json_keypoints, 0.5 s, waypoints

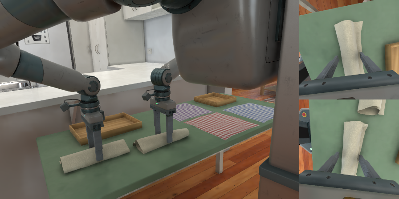R 425 -121 32, 0 0 -100, 99 -16 0, 78. L 509 156 32, 0 0 -100, 99 -16 0, 84. Base. Camera -175 437 413, 75 -61 -25, -64 -76 -5
{"right": {"points": [424.8, -121.7, 151.7, 376.4, -113.6, 31.8, 472.8, -129.3, 31.6]}, "left": {"points": [509.1, 155.7, 152.1, 560.3, 148.0, 32.1, 457.9, 164.1, 32.1]}, "base": [0.0, 0.0, 0.000]}

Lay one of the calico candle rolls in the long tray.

{"right": {"points": [423.5, -122.2, 136.9, 375.4, -113.9, 16.9, 471.7, -129.7, 16.9]}, "left": {"points": [508.3, 156.2, 136.0, 559.9, 148.4, 16.1, 457.5, 164.5, 15.8]}, "base": [0.0, 0.2, 0.000]}
